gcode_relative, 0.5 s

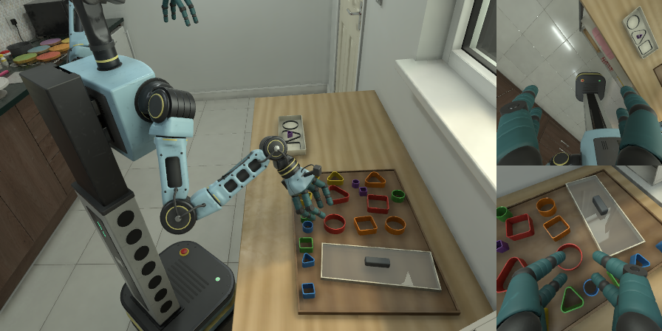R 254 -567 86, 12 -62 -77, -98 -18 -1, 37, tips 19 -27 131, 19 27 131, -19 26 131, -19 -26 131. L 437 168 477, 0 0 -100, 0 -100 0, 112, tips 19 66 131, 19 -66 131, -19 -66 131, -19 66 131. Base. Camera -335 -932 775, 54 59 -60, 68 -73 -10

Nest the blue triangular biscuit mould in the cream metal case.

T1 G91 G1 X-89.1 Y-37.4 Z-6.2 A-0.1 B-0.1 C-11.5 S36.5
